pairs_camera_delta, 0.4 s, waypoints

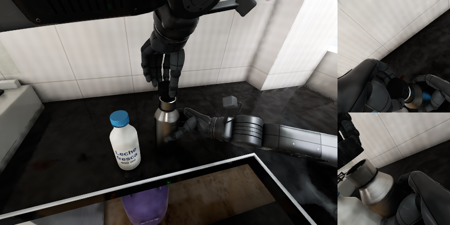R -9 46 448, -93 37 8, -18 -62 77, 64, tips 14 2 125, 21 80 125, 4 81 125, -13 82 122, -27 78 109. L -2 -66 355, -4 79 62, 31 60 -74, 42, tips 16 -18 124, 21 -76 125, 4 -74 125, -12 -68 122, -27 -71 109. Camera 407, 3 -78 -62

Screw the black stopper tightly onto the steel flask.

R: position x=+0 y=+0 z=+0 grip=-15 thumb thumb_x=+1 thumb_y=+31 thumb_z=-3 index index_x=-1 index_y=-17 index_z=-3 middle middle_x=+0 middle_y=-9 middle_z=-2 ring ring_x=-1 ring_y=-4 ring_z=+0 little little_x=+0 little_y=+0 little_z=+0 | L: position x=+2 y=+4 z=+1 grip=-15 thumb thumb_x=+1 thumb_y=-22 thumb_z=-5 index index_x=-1 index_y=+13 index_z=-2 middle middle_x=+1 middle_y=+10 middle_z=-3 ring ring_x=+0 ring_y=+0 ring_z=+0 little little_x=+0 little_y=+0 little_z=+0
